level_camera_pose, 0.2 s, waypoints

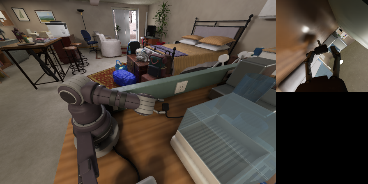R 132 366 357, 93 31 20, 0 -55 83, 52. Camera 401, 0 60 80, 100 0 0
R533591339593531520500445583052

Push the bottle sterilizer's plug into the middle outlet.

R533592339593531521499445583012
